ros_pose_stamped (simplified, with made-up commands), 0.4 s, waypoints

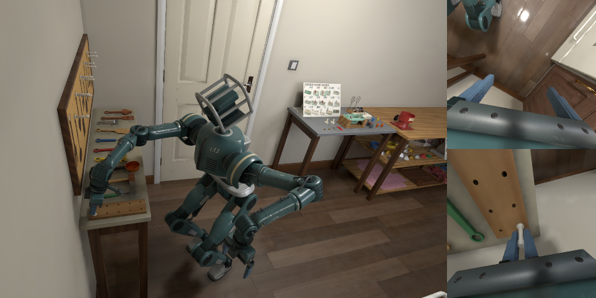R 647 -69 42, 23 -10 -97, 38 92 0, 11. L 317 471 57, 0 0 -100, 0 100 0, 110. Base. Camera 860 816 961, -61 -58 -54, -75 64 15
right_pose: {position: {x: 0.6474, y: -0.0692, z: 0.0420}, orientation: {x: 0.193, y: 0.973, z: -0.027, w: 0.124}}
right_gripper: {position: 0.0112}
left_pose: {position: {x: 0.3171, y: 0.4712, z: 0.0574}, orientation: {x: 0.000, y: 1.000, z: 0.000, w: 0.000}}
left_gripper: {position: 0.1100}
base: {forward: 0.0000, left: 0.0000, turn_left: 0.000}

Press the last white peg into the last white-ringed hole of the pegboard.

right_pose: {position: {x: 0.6222, y: -0.0645, z: 0.1577}, orientation: {x: 0.205, y: 0.924, z: -0.070, w: 0.316}}
right_gripper: {position: 0.0002}
left_pose: {position: {x: 0.3173, y: 0.4715, z: 0.0577}, orientation: {x: 0.000, y: 1.000, z: 0.000, w: 0.000}}
